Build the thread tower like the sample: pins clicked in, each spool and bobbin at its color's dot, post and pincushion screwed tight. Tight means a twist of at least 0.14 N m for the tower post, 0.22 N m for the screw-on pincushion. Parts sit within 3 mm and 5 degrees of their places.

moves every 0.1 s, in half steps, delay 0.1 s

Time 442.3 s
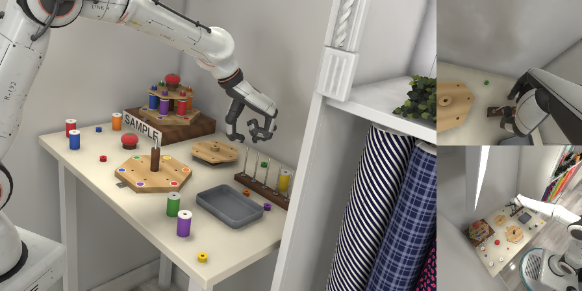C524 R537621522499600500598501522009t524545655i525588657m509562605r486557594l470555584e431528443

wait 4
R498514499t500505500i500494500
R500530500
R499540502t500504500i500494500
R500538500t500503500i501494500
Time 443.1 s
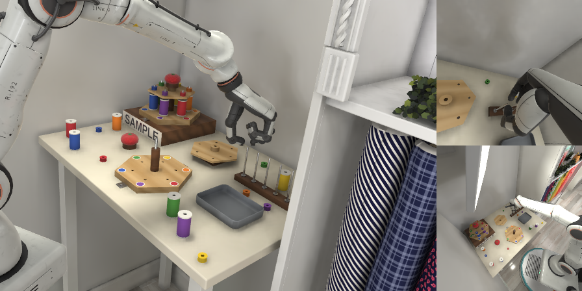C524 R537626522499600500597501522002t525549655i525583657m509562605r486557594l470555584e432529444

R498530499i501494500
R499518497t500503500i501494499
R498508499t500504500i500495499
Rt500504500
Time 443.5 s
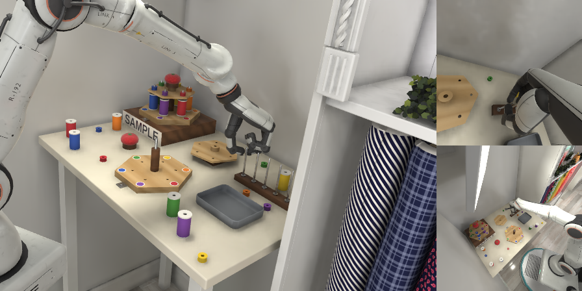C524 R537632523499600500597501522000t524552655i526577657m509562605r486557594l470555584e433530445

Rt500500499i500499499
Rt501502498i501497498m500500498r500500498l500500499
Rt501504497i501494497m500499495r500500496l500500496
Rt501505497i501494497r500500496l501500496
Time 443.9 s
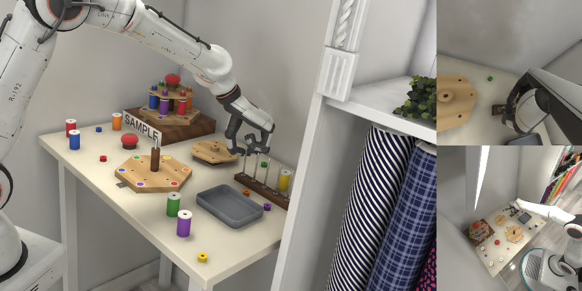C524 R537632523500600500598500522000t525553655i526576657m509562605r486557593l470555584e433530445

Rt500504498i501495498m500500495r500500496l501501496
R499498497t500502499i501497499m500500495r500500496l501501496
R499496497m500500496r500500496
R497482497m500501496r500501496l500501497
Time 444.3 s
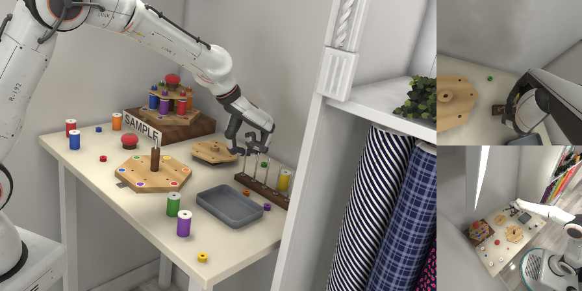C524 R537632523500600500598500522000t525553654i527575657m509561598r486557588l470556578e433530445

R489468496501500498500
R460468487t500503499i500497498m500501498r499502498l500501499
R429480479501500498500
R408486472501500496500
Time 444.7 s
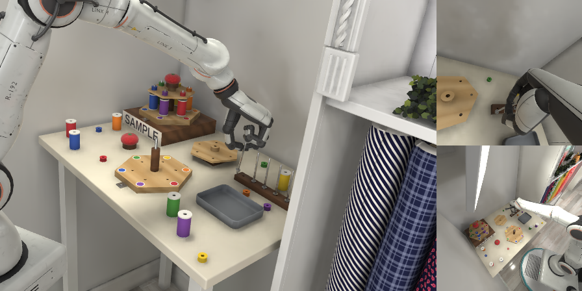C524 R533628521500600500598499522000t525553654i527575657m509562594r486558584l470558576e429528443

R398490471499500496500t500504499i500497498r500501499
R396494471499500496500i501496498m500501498r500501498l500500499
R395496468499500496500t500505498i501495497m500501497r500501497l500501498
R395496468501500498500i501494497m500501497r500501497l500501498
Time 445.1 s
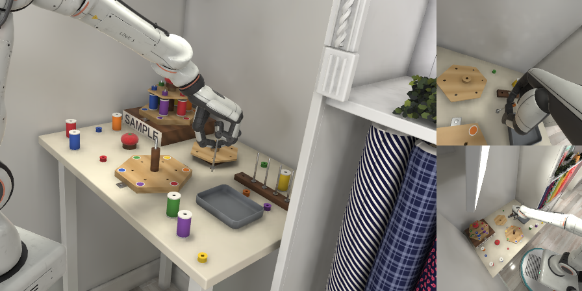C524 R513625516505600501597495522000t524554654i526575657m509563593r486559583l469558575e414522431

R397494469500500500500t501506498r499502498l500501498
R399496469498500499500t501506497i501493496m500500499
R400498470499500497500m500500499
R412500474r500500499
